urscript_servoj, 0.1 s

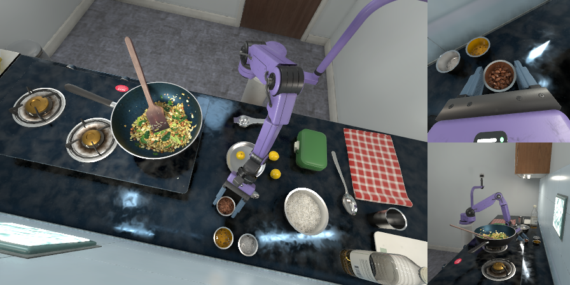R joints 40 -55 55 110 -135 44 -12, 602 -71 36, 76 -32 -57, -39 -92 -1, 65. Camera 702 -162 754, -42 0 -91, -19 98 9
servoj([0.7066, -0.9513, 0.9673, 1.9238, -2.3616, 0.7702, -0.2065])
rq_move(77)

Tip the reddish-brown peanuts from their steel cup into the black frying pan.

servoj([0.7012, -0.9459, 0.8827, 1.9690, -2.3314, 0.7429, -0.2478])
rq_move(104)
